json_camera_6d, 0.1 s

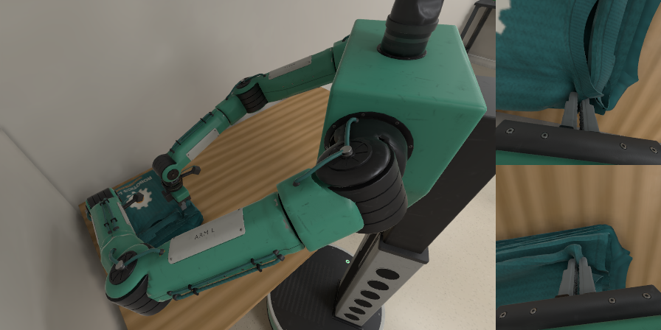R -248 154 985, 6 69 72, 68 50 -54, 4. L -401 256 894, 5 70 71, 67 51 -54, 5. Base. Camera 884, -5 -70 -72
{"right": {"position": [-0.248, 0.154, 0.985], "rotation": [0.732, -0.518, 0.443, 0.679, 0.502, -0.536], "gripper": 0.004}, "left": {"position": [-0.401, 0.256, 0.894], "rotation": [0.742, -0.502, 0.444, 0.669, 0.507, -0.544], "gripper": 0.005}, "base": [0.000, 0.000, 0.000]}

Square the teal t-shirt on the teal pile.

{"right": {"position": [-0.249, 0.152, 0.985], "rotation": [0.732, -0.518, 0.442, 0.679, 0.503, -0.534], "gripper": 0.000}, "left": {"position": [-0.402, 0.256, 0.893], "rotation": [0.742, -0.502, 0.444, 0.668, 0.507, -0.544], "gripper": 0.000}, "base": [0.000, 0.000, 0.001]}
